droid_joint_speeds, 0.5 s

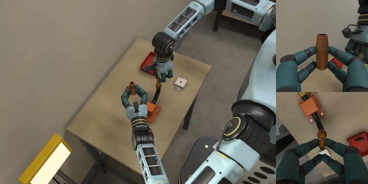R joints 91 20 -101 94 -90 79 -77, 448 -22 980, 0 0 -100, 88 -48 0, 6, tips 18 -11 129, 19 11 130, -19 5 128, -19 -4 128. L joints 29 70 -63 113 -139 -22 -73, 499 141 1048, 64 -77 0, -77 -64 0, 19, tips 19 18 130, 19 -18 130, -19 -18 130, -19 18 130. Torso joints 775. Base. Camera 162 584 1904, 31 -44 -84, -86 -50 -6

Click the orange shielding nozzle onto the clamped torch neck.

[0.02, -0.11, -0.01, -0.03, 0.00, -0.01, 2.29, 1.00, 0.000, 0.000, 0.000, 0.000, 0.000, 0.000, 0.000, 0.000, 0.000, 0.000, 0.000, 0.000, 0.00, 0.01, 0.00, 0.01, 0.01, 0.00, 0.00, 0.96, 0.000, 0.000, 0.000, 0.000, 0.000, 0.000, 0.000, 0.000, 0.000, 0.000, 0.000, 0.000, -0.003, 0.000, 0.000, 0.000]
